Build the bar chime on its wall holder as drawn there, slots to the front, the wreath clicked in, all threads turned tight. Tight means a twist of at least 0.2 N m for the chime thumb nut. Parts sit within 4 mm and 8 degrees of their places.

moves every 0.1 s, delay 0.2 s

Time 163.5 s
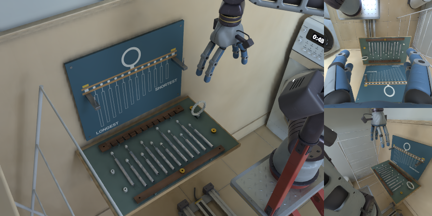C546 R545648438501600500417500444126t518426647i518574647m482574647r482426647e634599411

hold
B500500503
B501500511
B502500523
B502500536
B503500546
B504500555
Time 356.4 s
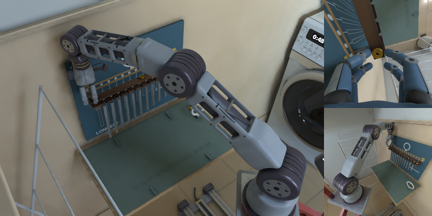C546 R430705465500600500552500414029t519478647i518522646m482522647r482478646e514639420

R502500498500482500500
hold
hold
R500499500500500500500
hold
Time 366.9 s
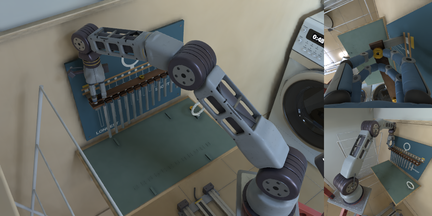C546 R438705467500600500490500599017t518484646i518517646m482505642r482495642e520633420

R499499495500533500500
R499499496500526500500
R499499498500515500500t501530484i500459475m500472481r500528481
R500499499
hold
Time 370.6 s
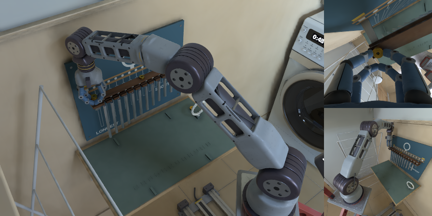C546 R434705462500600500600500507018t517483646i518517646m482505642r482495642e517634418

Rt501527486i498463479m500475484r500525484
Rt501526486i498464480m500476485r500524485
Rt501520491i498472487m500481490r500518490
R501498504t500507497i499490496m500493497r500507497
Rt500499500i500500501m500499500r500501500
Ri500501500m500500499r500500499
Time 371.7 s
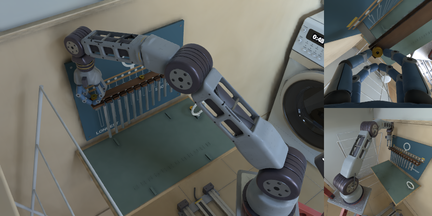C546 R434705462500600500600500496024t518480647i518520646m482508642r482493642e517634418

R511485504t500497500i500503500m500511503r500488503
R522487508500497500500t500500501m500508502r500492502
R535491514500490500500i500499500r500495501
R544497517500483500500t500501500m500503501r500497501
R549503519500478500500
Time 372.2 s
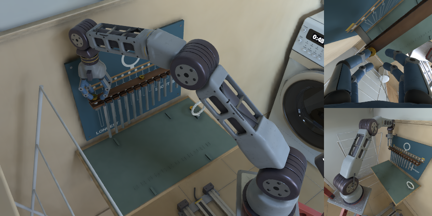C546 R443698466500600500600500503031t518477647i518524646m482521646r482479646e524628418

R550508518501475500500
R549513518501474500500
R548516516500473499500
R547521516500473499500
R546523516500473500500
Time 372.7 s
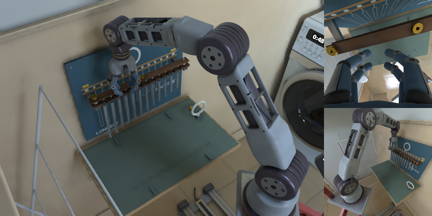C546 R469703475500600500589500546030t518477646i518523646m482522647r482477647e541617418

R545524516500473500500
R544525517501473499500
R544525517501473499500
R544526518500474499500
R543527519500474500500
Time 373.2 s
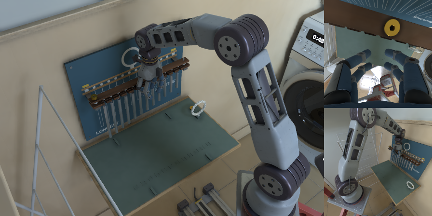C546 R493716484500600500556500583030t518477646i518523646m482522647r482477647e551613421

R542527520500473500500
R541528520500473499500
R540528520501473499500
R540529520501473500500
R540528521500473500500
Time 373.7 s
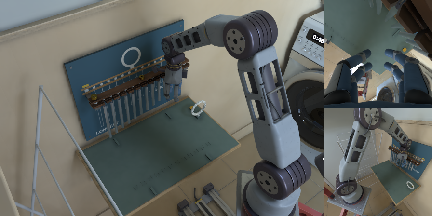C546 R515731494500600500511500599030t518477646i518523646m482522647r482477647e557614429

R538529525500473499500
R535529528501473499500
R531530532501474500500
R528529534500475500500
R524528534500480499500
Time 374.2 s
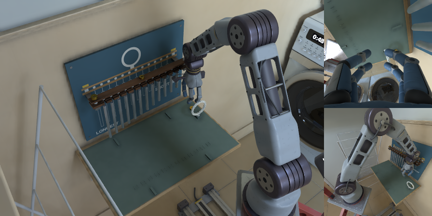C546 R534746507500600500463500593030t518477646i518523646m482522647r482477647e562621442

R520526530501486499500
R513522521501493500500
R507516512
R502508505
R501502502
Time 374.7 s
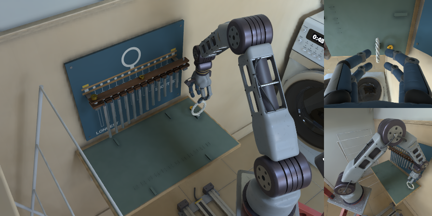C546 R543759521500600500444500583030t518477646i518523646m482522647r482477647e565631455

hold
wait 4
R499501500
hold
hold
hold
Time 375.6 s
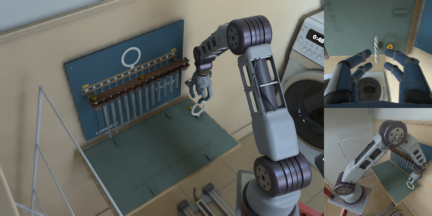C546 R543760521500600500444500583030t518477646i518523646m482522647r482477647e565632455

R500505500t500502500i500498500m500499500r500502500
R500512499t500504499i500494499m500493498r500507498
R500523499t500501500i500499500m500499500r500501500
R500530499t500502499i500497499m500496499r500504499
R500536500t500499501i500501501m500502501r500498501
R500537500
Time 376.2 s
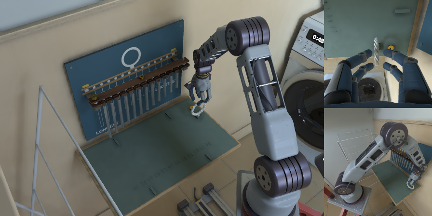C546 R543766521500600500444500583025t518480646i518520646m482519646r482481646e563636459

R500535500
R500529500
R500520500r500499500
R500512500
R500506500
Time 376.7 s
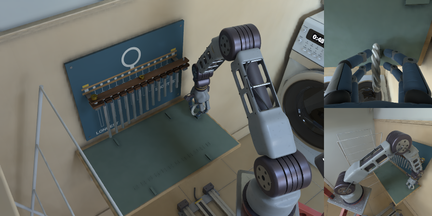C546 R543784521500600500444500583026t518479647i518521647m482520647r482480647e561647466

hold
hold
hold
Rt500504500i500496500m500497500r500503500
R500501500t500506500i500495500m500495500r500505500
Rt500506500i500494500m500495500
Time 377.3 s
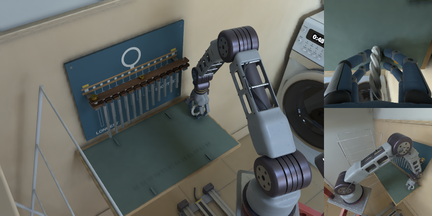C546 R543786521500600500444500583025t518480647i518520647m482520647r482479647e561648467

Rt500506500i500494500m500495500r500505500
Rt500506500i500494500m500495500r500505500
Rt500506500i500494500m500495500r500505500
Rt500506500i500494500m500495500r500505500
Rt500506500i500494500m500495500r500505500
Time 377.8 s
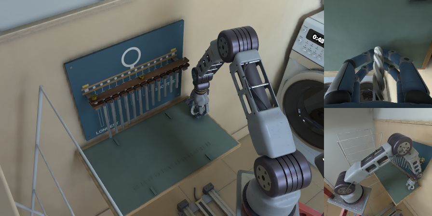C546 R543786521500600500444500583006t518490647i518512647m482513647r482487647e561648467

Rt500501499i500499499m500495500r500505500
R500499500t500505497i500492496m500494497r500506497
R500495500t500513493i500480490m500482490r500518491
R500488500t500520489i500471483m500472483r500528483
R500478498t500520488i500471481m500474483r500526483
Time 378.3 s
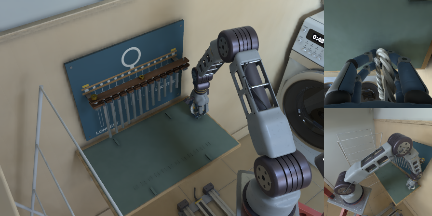C546 R543786521500600500444500583000t518495646i518506646m482505645r482494645e561647466

R499468495i500472483m500476486r500524485
R498461490i500473483m500476485
R497459486
R495461484
R494466485
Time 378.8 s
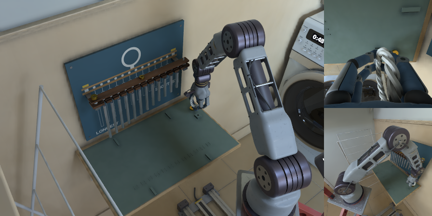C546 R543769517500600500444499583000t518496645i518504645m482504644r482495644e563635457

R494476488r500526484
R496485493
R498494497
hold
hold
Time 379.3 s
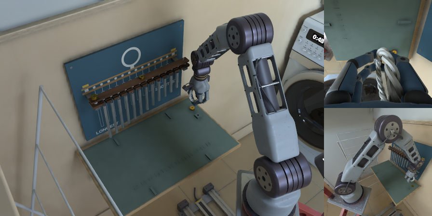C546 R540757512500600500444500583000t518496645i518504645m482504644r482494645e563627450

hold
R498494498
R494486495501499500500
R487474491502499501500
R482466488502499501500
R478459485502500501500
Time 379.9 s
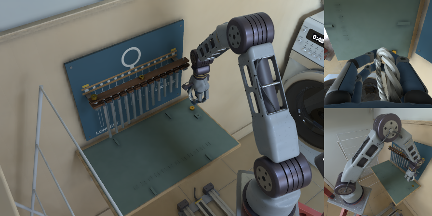C546 R538754510500600501443499582000t518496645i518504645m482504644r482494645e563623445

R475457485502500501500
R473457485503500501500
R472458485503500502500
R470458486502500502500
R469459488502500502500
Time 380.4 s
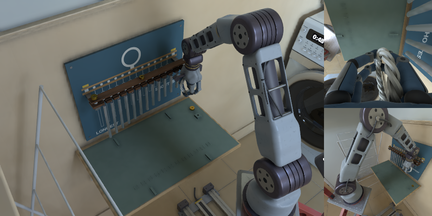C546 R526732503498600506443494582000t518496645i518504645m482504644r482494645e563613429

R467461489503499502500
R466462490503499503500
R461466493502499503500
R457470496502500502500
R454478498502499502500
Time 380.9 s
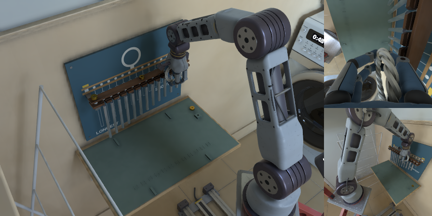C546 R508711497493599511443487581000t518496645i518504645m482504644r482494645e561609419

R453484499501499502500
R457490501500499502500
R463495501501498502500
R474501501
R482505501
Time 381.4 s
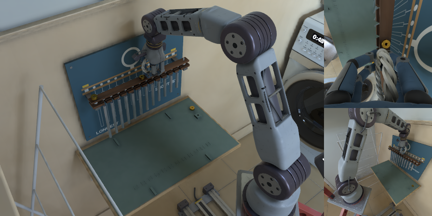C546 R485701497491599513442484580000t518496645i518504645m482504644r482494645e551613422

R492504501500499500500
hold
R500500500
hold
hold
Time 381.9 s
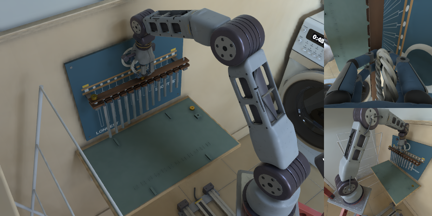C546 R478703497490599514440483578000t518496645i518504645m482504644r482494645e548615423

hold
R500500500499499499500
R500501500499498497500
R499503500499498496500
R499503500499498496500
R500504500
R500505500
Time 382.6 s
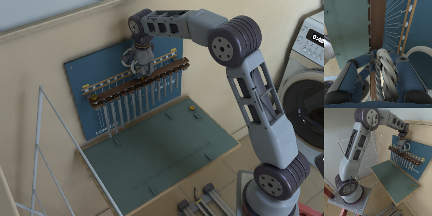C546 R478703497494599512437487577000t518496645i518504645m482504644r482494645e546617424

hold
hold
hold
R500502500t500518489r500525484
R500503500t500511494i500483490m500484491r500517490
Rt500495499i500501498m500502499r500499498
